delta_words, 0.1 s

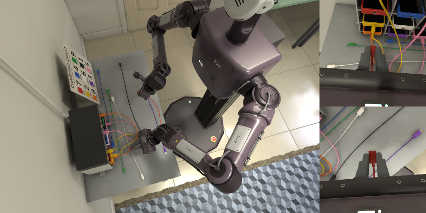R -63 1097 512, -40 90 15, 35 0 94, 14. L -93 1115 217, -74 65 -20, -27 0 96, 10. Base. Camera 1255, 3 93 37, 100 -4 0

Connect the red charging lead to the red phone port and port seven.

R left 4 up 7 near 7 ccw 3 close 14 L left 37 near 12 tipaway 0 close 10
